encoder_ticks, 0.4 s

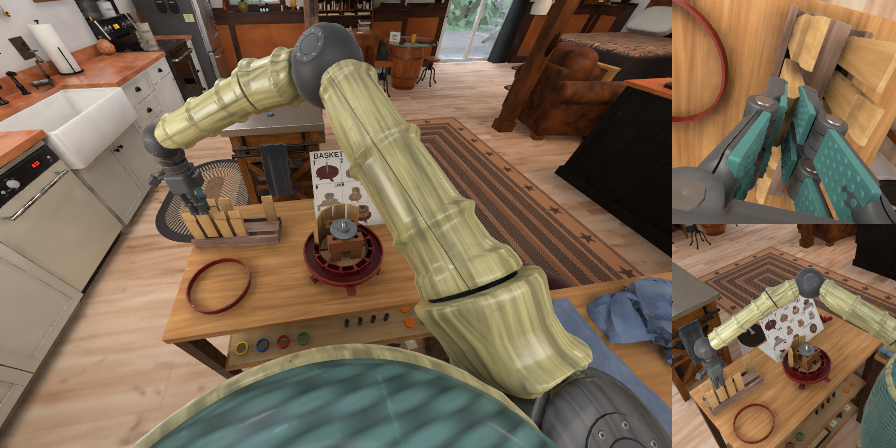R joints 115 -3 52 73 -50 -64 -17, 808 201 185, 0 1 -100, 97 -25 0, 8. Torso joints 676. Base. Camera 127 -27 705, 65 -23 -72, -33 -94 0
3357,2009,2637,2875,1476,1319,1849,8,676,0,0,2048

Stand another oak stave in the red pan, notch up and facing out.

3427,2027,2680,2857,1516,1230,1827,0,676,0,0,2048
